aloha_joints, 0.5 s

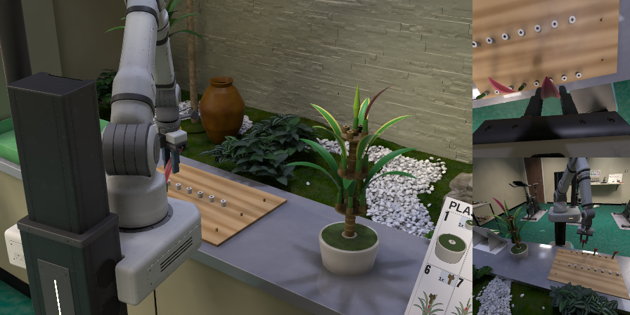R joints -24 40 116 0 24 43, 489 194 168, 0 0 -100, -31 -95 0, 29. Torso joints 484. Base. Camera -988 -831 999, 80 44 -41, 47 -88 -2
[-0.424, 0.696, 2.028, -0.002, 0.415, 0.743, 0.26, 0.484, 0.000, 0.000, 0.000]

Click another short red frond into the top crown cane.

[-0.221, 0.398, 2.150, -0.037, 0.590, 1.198, 0.00, 0.484, 0.000, 0.000, 0.000]
